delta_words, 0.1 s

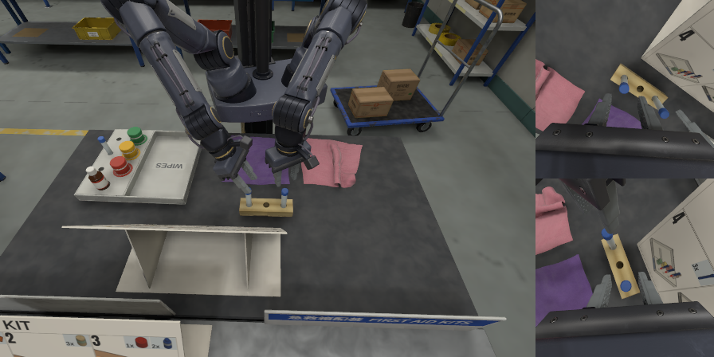R -49 599 473, 47 87 -14, -30 0 -95, 42. L 56 575 471, 0 100 0, -88 0 -47, 41. Base. Camera 747, 1 77 63, 100 -1 0

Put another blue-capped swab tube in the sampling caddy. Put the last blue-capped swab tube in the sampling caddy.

R right 0 L right 1 down 6 B500500500
